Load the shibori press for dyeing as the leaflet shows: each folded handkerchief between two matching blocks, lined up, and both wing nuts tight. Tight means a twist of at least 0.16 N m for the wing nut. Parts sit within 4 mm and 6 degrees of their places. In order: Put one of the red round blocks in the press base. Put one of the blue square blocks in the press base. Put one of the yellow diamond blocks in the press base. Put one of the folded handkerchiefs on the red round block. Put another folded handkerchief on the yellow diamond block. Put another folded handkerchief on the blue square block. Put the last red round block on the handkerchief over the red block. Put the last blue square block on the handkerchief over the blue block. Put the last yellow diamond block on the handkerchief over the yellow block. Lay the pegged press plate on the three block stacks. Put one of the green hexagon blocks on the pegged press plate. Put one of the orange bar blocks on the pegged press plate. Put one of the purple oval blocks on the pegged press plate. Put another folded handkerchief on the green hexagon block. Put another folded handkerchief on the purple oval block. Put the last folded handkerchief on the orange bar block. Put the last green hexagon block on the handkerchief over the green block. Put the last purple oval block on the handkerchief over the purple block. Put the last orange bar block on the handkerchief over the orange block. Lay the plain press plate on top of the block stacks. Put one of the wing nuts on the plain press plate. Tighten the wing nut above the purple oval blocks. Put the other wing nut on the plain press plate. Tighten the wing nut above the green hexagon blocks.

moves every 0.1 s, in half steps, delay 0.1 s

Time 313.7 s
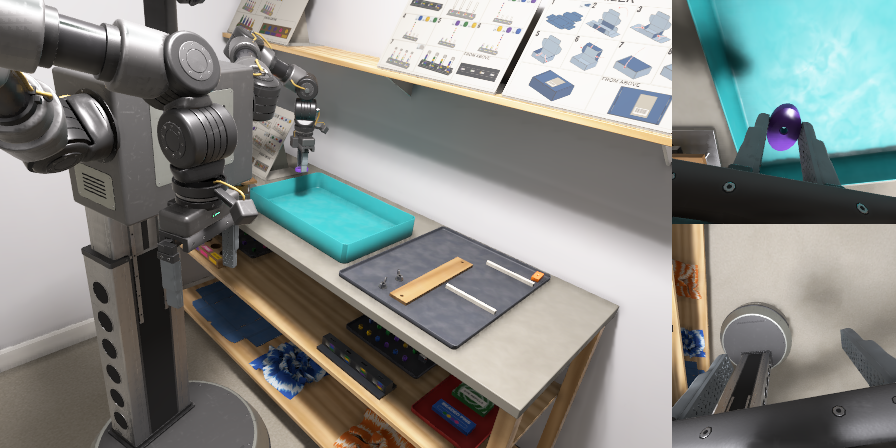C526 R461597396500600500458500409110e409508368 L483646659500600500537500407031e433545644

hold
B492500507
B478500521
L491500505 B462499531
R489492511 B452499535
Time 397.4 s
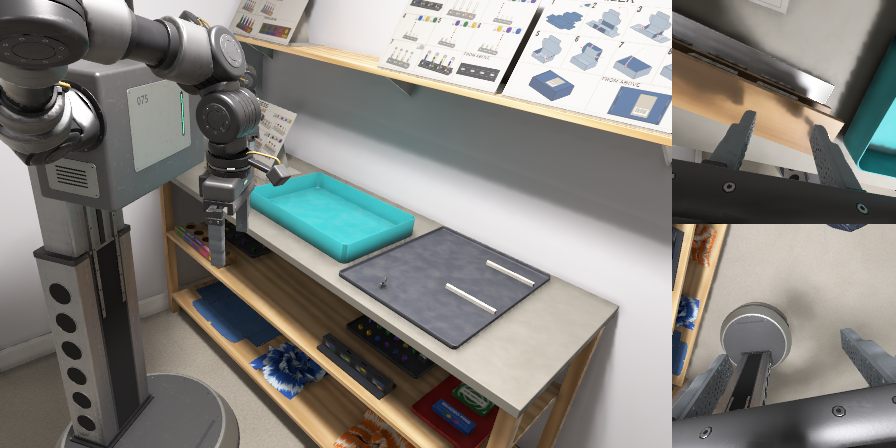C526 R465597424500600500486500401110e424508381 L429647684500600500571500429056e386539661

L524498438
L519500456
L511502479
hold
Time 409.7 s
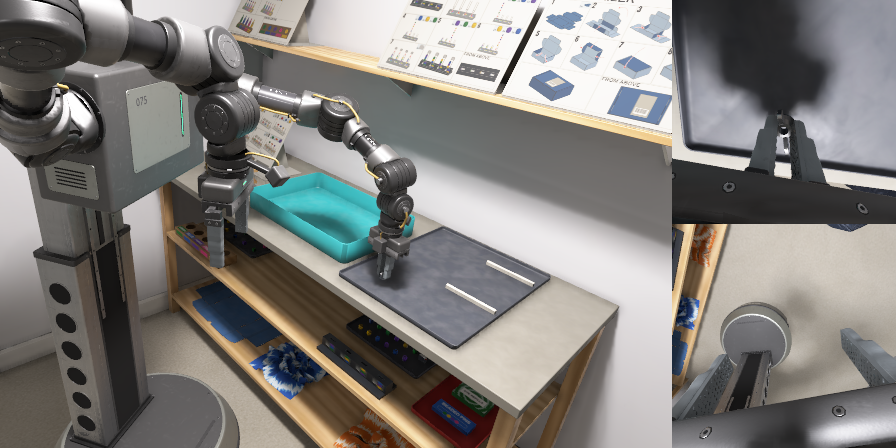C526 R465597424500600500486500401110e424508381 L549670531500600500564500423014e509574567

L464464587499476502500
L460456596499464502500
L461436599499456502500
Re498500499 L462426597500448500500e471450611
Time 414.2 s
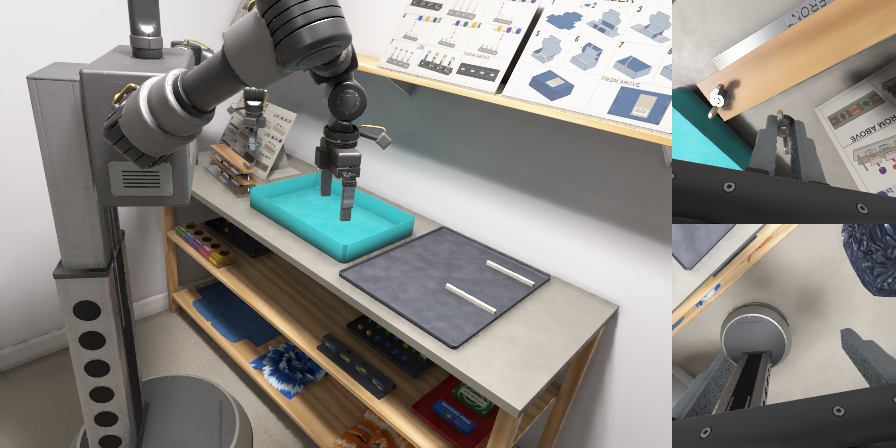C526 R510597475500600500535500406110e491508415 L431642693500600500510500600014e379561675

L502498496 B505501533
B502500519
R498500495
L503498497
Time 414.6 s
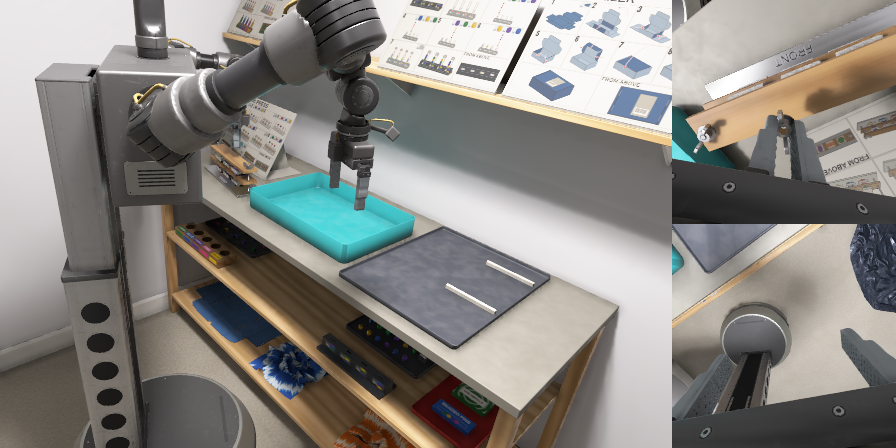C526 R515597485500600500542500409110e503508427 L418642696500600500502500600014e365561673

hold
hold
L499500502
hold
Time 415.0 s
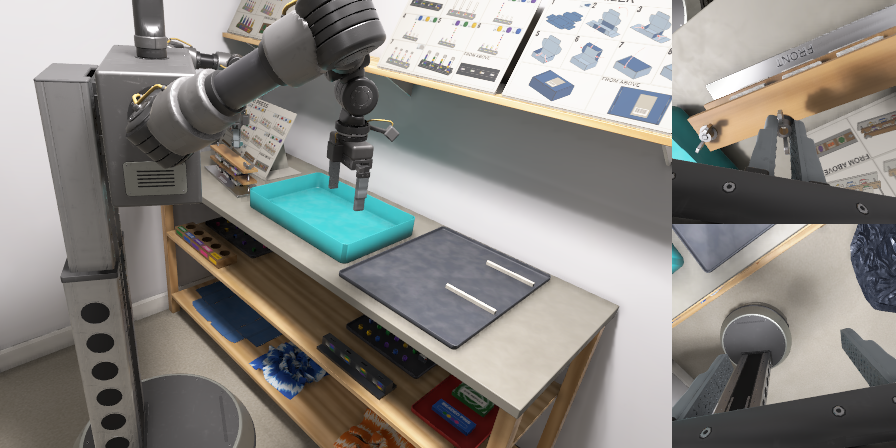C526 R514597485500600500543500409110e503508427 L418641696500600500502500600014e365561673

hold
hold
hold
hold
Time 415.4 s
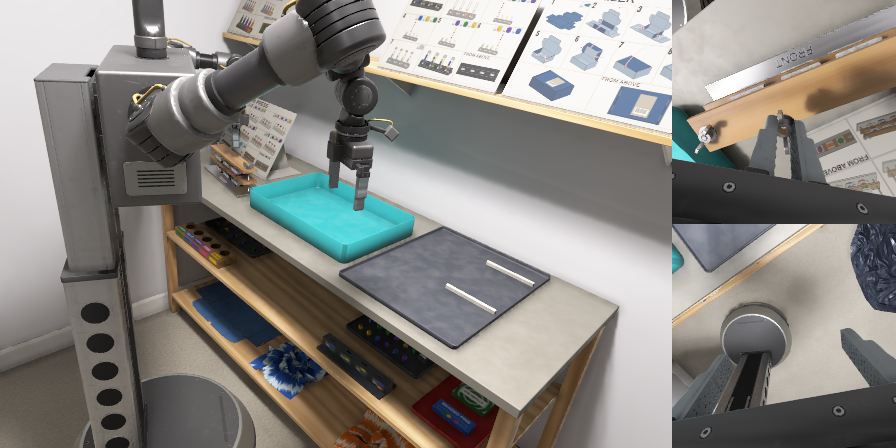C526 R514597485500600500543500410110e503508427 L418641696500600500501500600014e365561673

L489500515
L476500536
L460500559
L445500579
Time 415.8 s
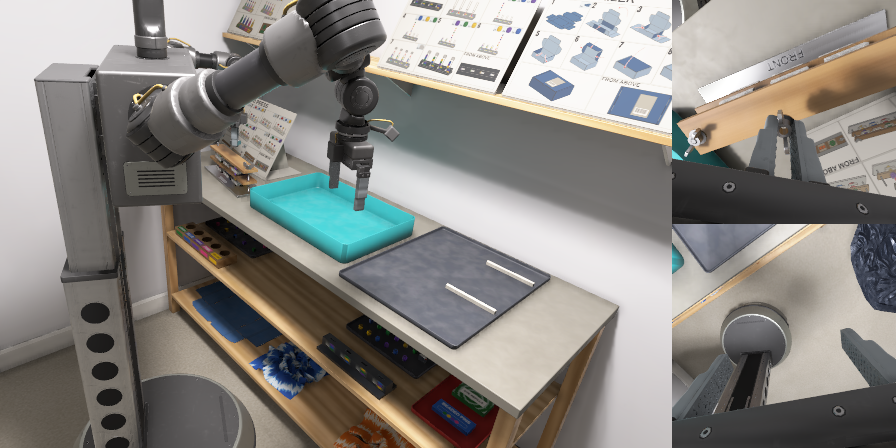C526 R514597485500600500543500410110e503508427 L415641701500600499501501600014e364561673

L435500594
L432500601
L437500595502502501500
L443500585
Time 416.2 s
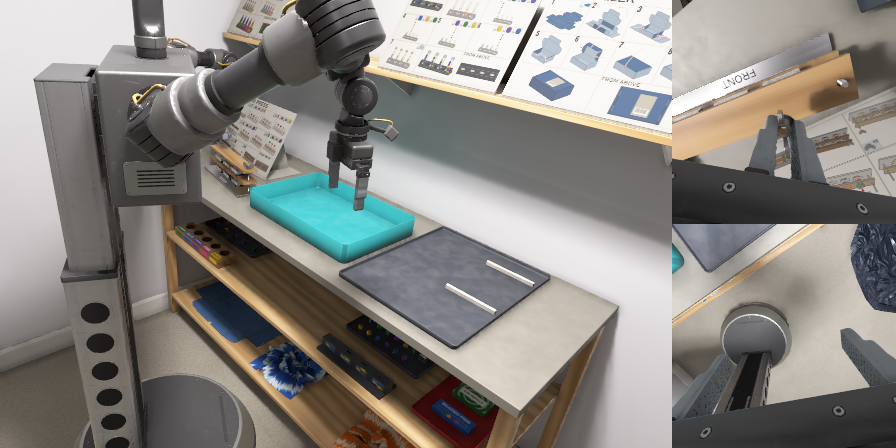C526 R514597485500600500543500410110e503508427 L401641721501600499502501600014e366561674

L457498567
L470498546
L484498524
L494498508
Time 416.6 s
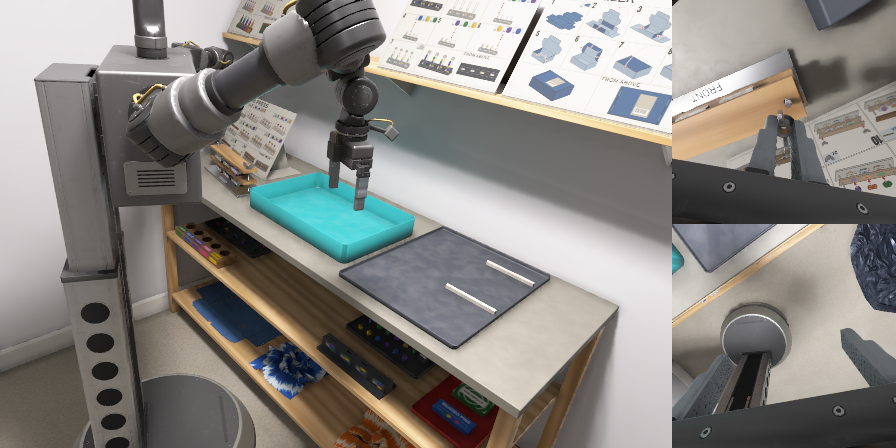C526 R514597485500600500543500410110e503508427 L393641733500600499502501600014e379562676

L499500502
hold
hold
hold
L496520498
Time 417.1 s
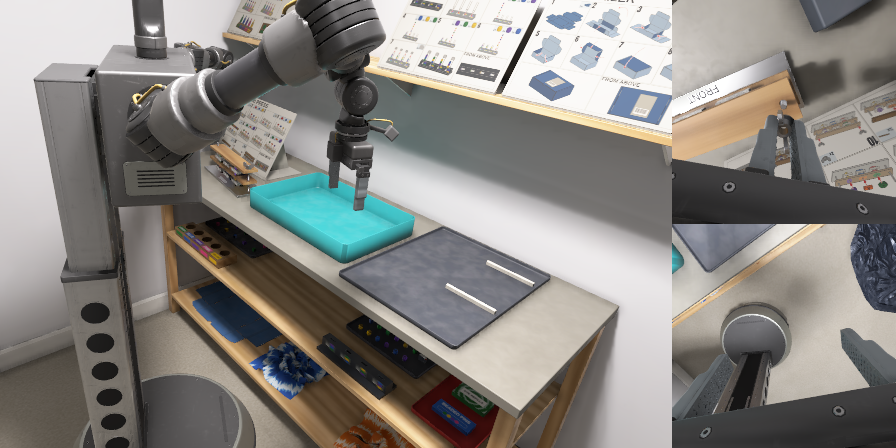C526 R514597485500600500543500410110e503508427 L393641734500600500502500600014e381563676

L491540496
L491544496
L496534498
L500522500
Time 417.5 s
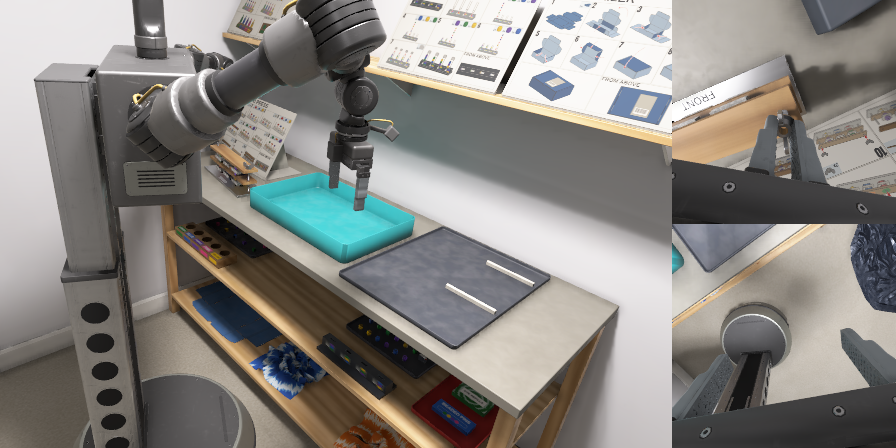C526 R514597485500600500543500410110e503508427 L392648733500600500502500600014e379565676

L500514500502506501500
L500508500502538501500
L500504500500574500500
L501502498500592500500
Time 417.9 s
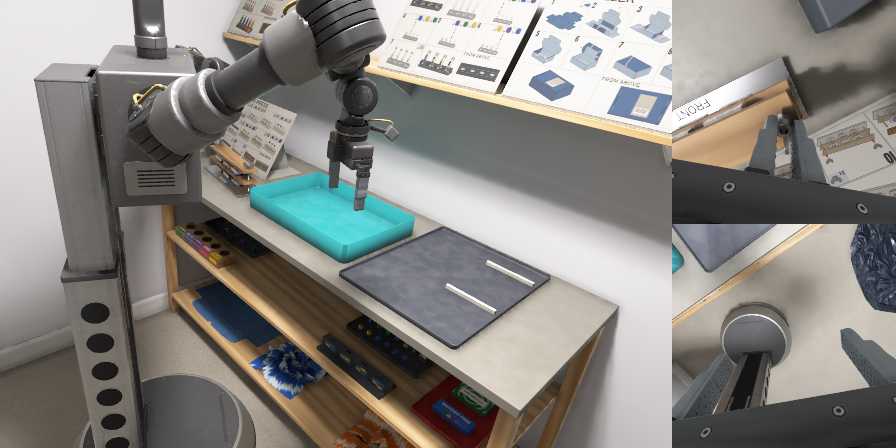C526 R514597485500600500543500410110e503508427 L391652733499600500513500599014e379566676

L501502498500594500500
L501502498498598499500e500492500
L501502498498596499500
L501502498500596500500
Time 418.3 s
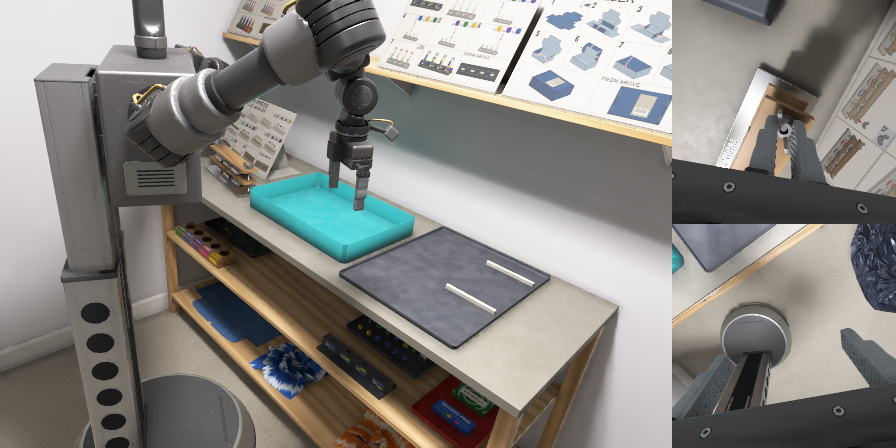C526 R514597485500600500543500410110e503508427 L392652734500600501573500568014e378565676

L501502498500596500500
L501502498499598502500
L501502498499592502500
L501502498500558500500
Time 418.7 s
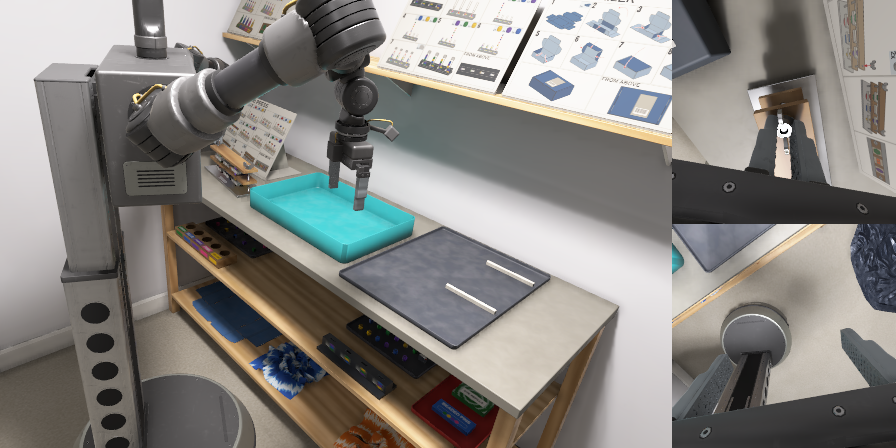C526 R514597485500600500543500410110e503508427 L392652734500600501600500505014e378564676

hold
L499502497498504499500
hold
hold
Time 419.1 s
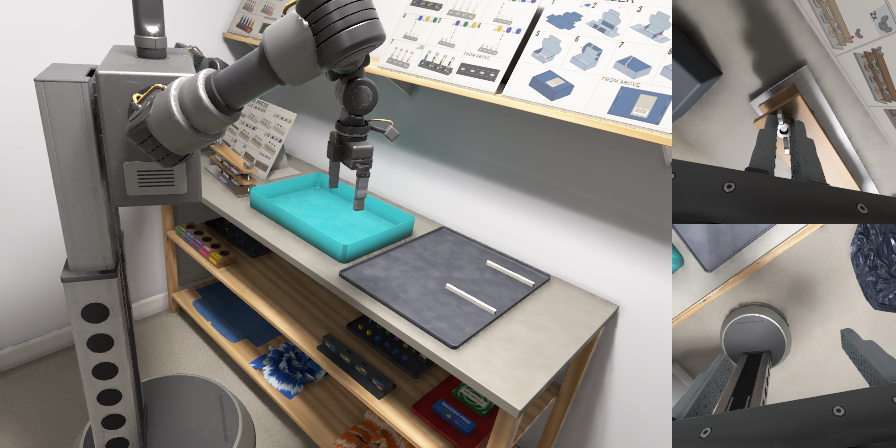C526 R514597485500600500543500410110e503508427 L392652734500600501598500479014e378564676

L499498497500500500540
L501496498499500502540
L501488498500498500540
L506482500
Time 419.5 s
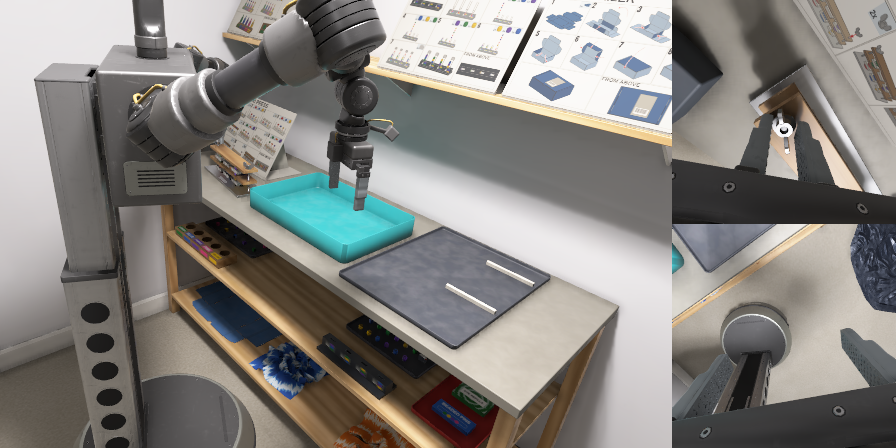C526 R514597485500600500543500410110e503508427 L392652734500600500598500478031e378564676

L519486517
L540496530497500501500e621520505
L552500526499500502500
L556498512502502501500
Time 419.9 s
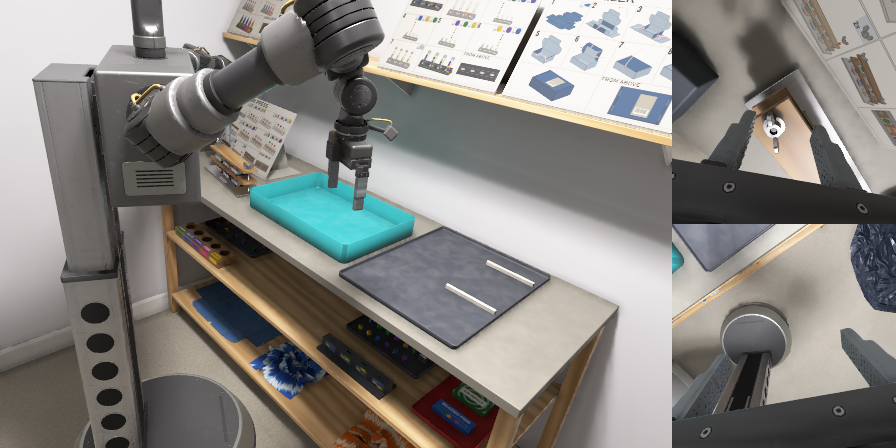C526 R514596485500600500543500410110e503508427 L395650736500600499598500479057e390566677

L540502482
L527500461
L507496451
L494496448
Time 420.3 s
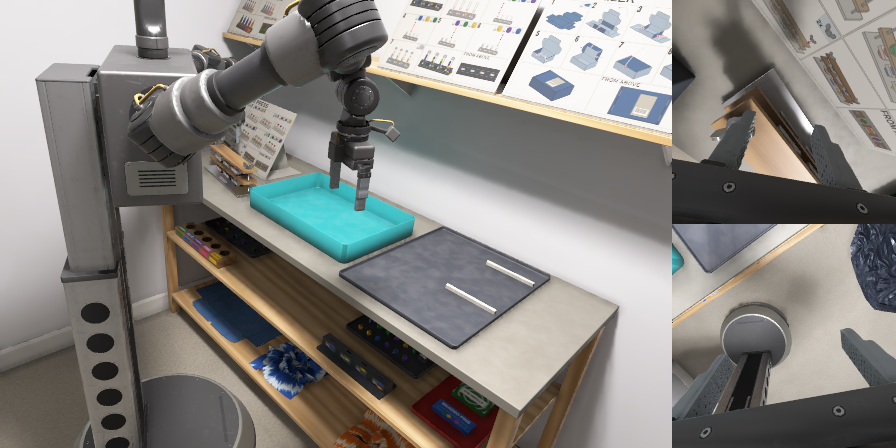C526 R514597485500600500543500410110e503508427 L405650734499600500598501478057e389564677

L476498453
L462498467
L456500492
L456502516498502499500
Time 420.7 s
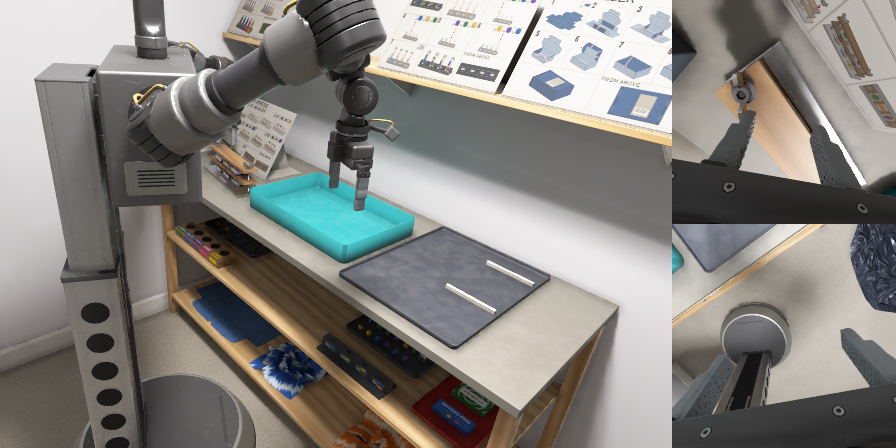C526 R514597485500600500543500410110e503508427 L401649725500600501598500478056e371562675

L467502538
L485502552
L510502554e607512514
L530502547
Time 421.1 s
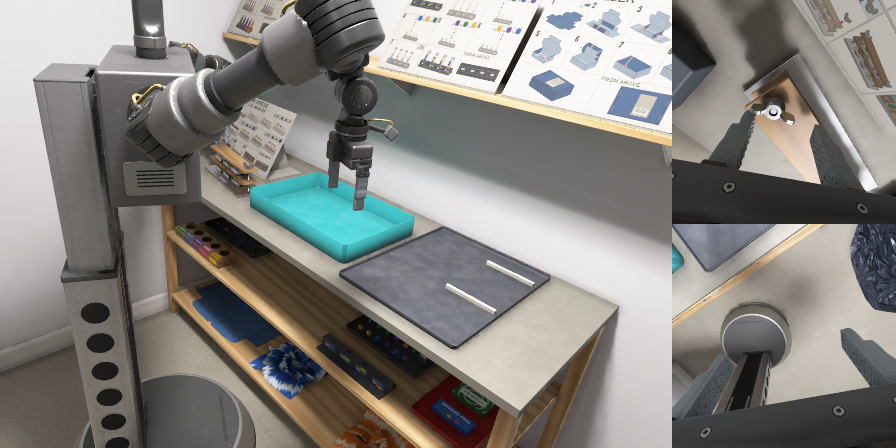C526 R514597485500600500543500410110e503508427 L394649732501600499597499477056e377563676

L544496529
L548500505
L539502479
L528500460
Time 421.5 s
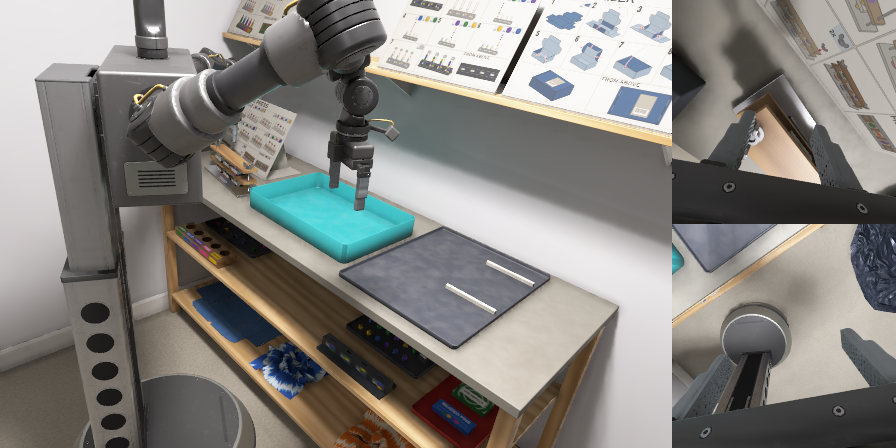C526 R515597485500600500543500410110e503508427 L401650738500600500597500478057e397567677

L507496451
L490496446500502500500
L474498454
L460498470
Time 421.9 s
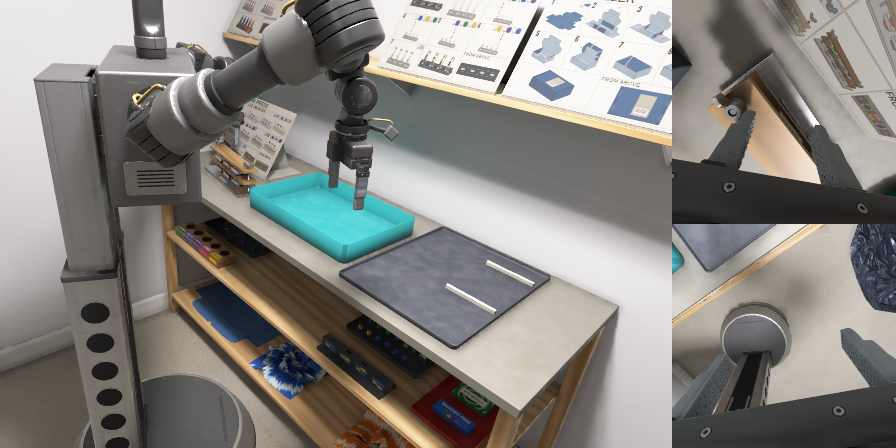C526 R514597485500600500543500410110e503508427 L404650728499600500597501476057e378563676

L454500496
L457502519
L470502542
L488502554500500500500
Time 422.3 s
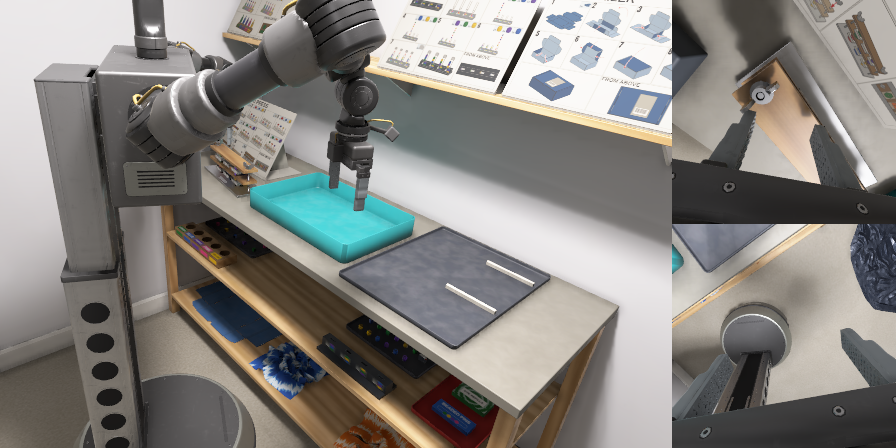C526 R514597485500600500543500409110e503508427 L396650727500600500597500476056e371563675

L513502551e608516512
L532502544e627526508
L546500526502502501500
L549498503
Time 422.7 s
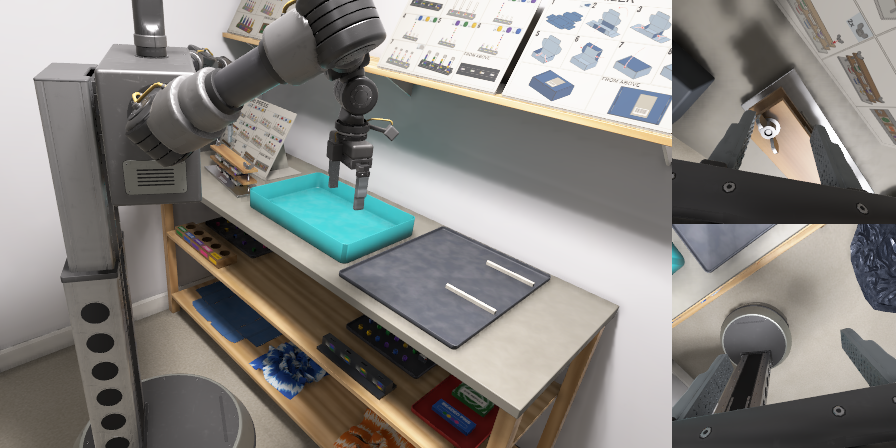C526 R514597485500600500543500410110e503507427 L397650736500600499597500477057e392566677

L537500474
L524498458
L506496450
L487498447
